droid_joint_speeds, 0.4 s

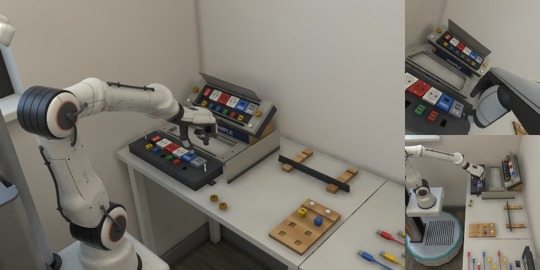R joints -19 -15 133 -45 28 45, 533 120 124, 12 0 -99, 99 -6 12, 21, tips 21 36 177, 21 96 178, 9 61 105, -14 57 94, -30 56 84. Torso joints 385. Base. Camera -303 -835 929, 57 64 -52, 71 -70 -8

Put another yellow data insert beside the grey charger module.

[0.76, -0.05, 0.03, 1.44, -0.28, -1.78, 0.84, 0.000, 0.000, 0.000, 0.000, 0.000, 0.000, 0.000, 0.000, 0.000, 0.000, 0.000, 0.000, 0.000, 0.000, 0.000, 0.000, 0.000, 0.000, 0.000]
